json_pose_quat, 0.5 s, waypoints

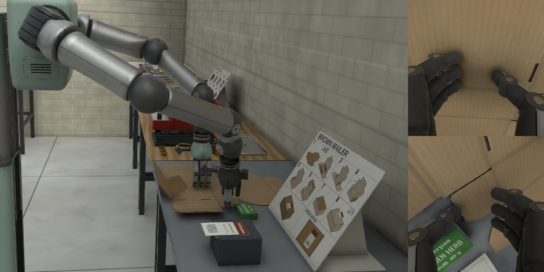R 631 -171 830, 15 43 -89, 30 84 45, 38, tips 0 -28 145, 23 28 147, 0 28 147, -23 28 147. L 566 35 821, 0 -1 -100, -1 100 -1, 40, tips 0 30 145, 23 -29 147, 0 -28 147, -23 -29 147. Base. Camera 252 -1653 1415, 18 95 -24, 98 -17 5
{"right": {"position": [0.631, -0.171, 0.830], "rotation": [0.041, 0.165, 0.958, 0.230], "gripper": 0.038, "thumb": [0.000, -0.028, 0.145], "index": [0.023, 0.028, 0.147], "middle": [0.000, 0.028, 0.147], "ring": [-0.023, 0.028, 0.147]}, "left": {"position": [0.566, 0.035, 0.821], "rotation": [0.002, -0.003, 1.000, -0.003], "gripper": 0.040, "thumb": [0.000, 0.030, 0.145], "index": [0.023, -0.029, 0.147], "middle": [0.000, -0.028, 0.147], "ring": [-0.023, -0.029, 0.147]}, "base": [0.000, 0.000, 0.000]}

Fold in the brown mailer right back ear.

{"right": {"position": [0.632, -0.157, 0.829], "rotation": [0.040, 0.166, 0.958, 0.230], "gripper": 0.040, "thumb": [0.000, -0.030, 0.145], "index": [0.023, 0.027, 0.147], "middle": [0.000, 0.027, 0.147], "ring": [-0.023, 0.027, 0.147]}, "left": {"position": [0.562, 0.031, 0.800], "rotation": [-0.002, 0.006, 1.000, 0.011], "gripper": 0.053, "thumb": [0.000, 0.033, 0.146], "index": [0.023, -0.043, 0.150], "middle": [0.000, -0.038, 0.149], "ring": [-0.023, -0.030, 0.148]}}
